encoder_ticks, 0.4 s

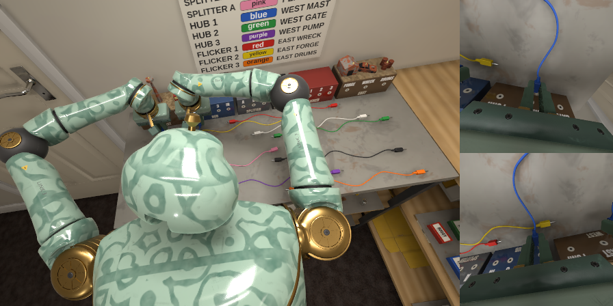R joints 128 7 -102 82 -110 96 -136, 600 10 57, 17 0 -98, 1 100 0, 11. L joints 134 32 -111 99 -107 90 -144, 602 149 55, 17 0 -99, 1 100 0, 11. Torso joints 125. Base. Camera 68 -95 692, 51 2 -86, -13 -99 -9
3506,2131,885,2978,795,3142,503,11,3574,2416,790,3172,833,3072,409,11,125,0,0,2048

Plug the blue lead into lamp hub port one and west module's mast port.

3500,2129,883,2973,792,3136,504,0,3568,2413,789,3164,830,3067,409,0,125,0,0,2048
